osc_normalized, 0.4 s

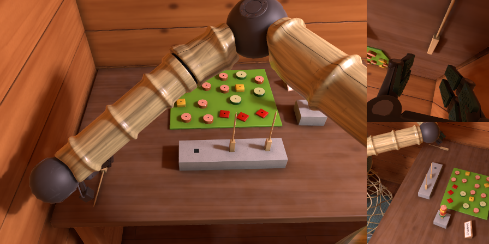R 688 246 92, 70 -32 -64, 41 91 0, 60. Base. Camera 128 192 725, 66 -23 -72, -36 -93 -4

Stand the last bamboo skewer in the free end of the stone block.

[0.038, -0.014, -0.298, 0.000, 0.000, 0.000, 0.36, 0.000, 0.000, 0.000]
